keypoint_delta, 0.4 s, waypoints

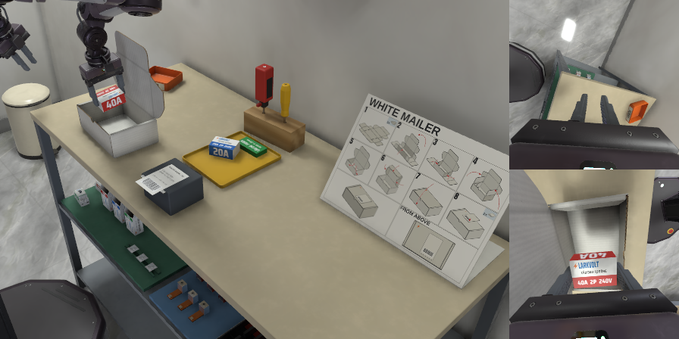R -429 747 1435, 4 98 17, -78 13 -61, 76. L -727 729 1621, 30 91 28, 45 -39 81, 24. Base. Camera 886, 1 58 82, 100 -1 0

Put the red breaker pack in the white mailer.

R475503543491504493497497498 L499500501 B500501500
